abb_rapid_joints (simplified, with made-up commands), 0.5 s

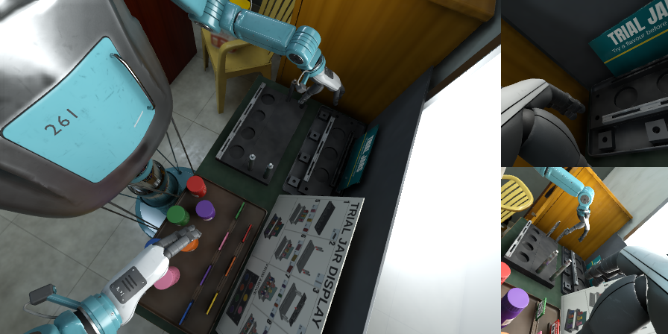R joints 0 44 -12 129 79 -62 -40, 318 -142 1088, 11 32 -94, 29 89 34, 96, tips 15 -12 123, 21 106 124, 4 106 125. L joints 5 38 -2 98 15 -68 38, 456 451 984, 2 2 -100, -88 -48 -3, 96, tips 15 12 123, 21 -104 125, 4 -106 125. Torso joints 490. Base. Camera 425 -88 1578, -10 35 -93, 89 45 7
T_ROB_R: MoveAbsJ [-0.3,44.1,-12.4,128.9,79.2,-61.7,-39.6], v10, fine, tool0;
T_ROB_R: g_MoveTo 96.0;
T_ROB_R: Set_thumb [15.0,-11.9,123.1];
T_ROB_R: Set_index [21.2,105.6,124.2];
T_ROB_R: Set_middle [4.1,106.3,125.3];
T_ROB_L: MoveAbsJ [5.3,37.9,-2.1,98.2,15.2,-67.7,38.1], v10, fine, tool0;
T_ROB_L: g_MoveTo 96.0;
T_ROB_L: Set_thumb [15.3,11.7,123.2];
T_ROB_L: Set_index [21.2,-103.6,125.0];
T_ROB_L: Set_middle [3.8,-106.1,125.5];
Set_torso [490.0];
Set_base [0.0,0.0,0.0];

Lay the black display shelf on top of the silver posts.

T_ROB_R: MoveAbsJ [-0.3,44.1,-12.4,128.8,79.2,-61.7,-39.7], v10, fine, tool0;
T_ROB_L: MoveAbsJ [16.9,33.7,-12.7,83.1,19.6,-55.4,24.8], v200, fine, tool0;
T_ROB_L: Set_thumb [15.3,12.2,123.4];
T_ROB_L: Set_index [21.2,-105.5,124.2];
T_ROB_L: Set_middle [3.8,-106.4,125.5];
